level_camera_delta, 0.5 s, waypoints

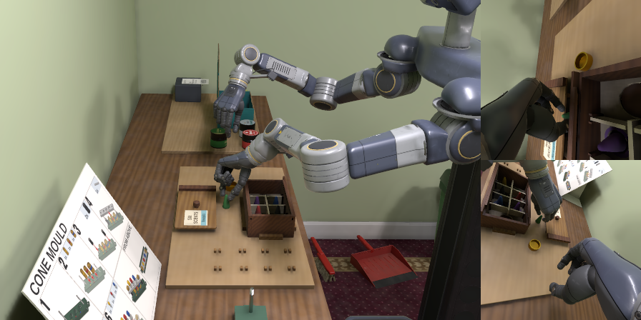R -3 608 1516, 0 100 -1, -46 0 -89, 15, tips 15 25 125, 15 68 126, 6 44 74, -10 40 66, -22 39 59. L -10 702 1286, -31 90 -29, 68 0 -74, 6, tips 16 -32 124, 16 -62 125, 7 -44 74, -10 -40 66, -22 -39 59. Base. Camera 755, 2 42 91, 100 -4 0

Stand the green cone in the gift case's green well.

R500500500500500500501t500500500i500500500m500500500l500500500 L500501500500500500494t499496500i500506500m500500500r500500500l501499499 B500500500
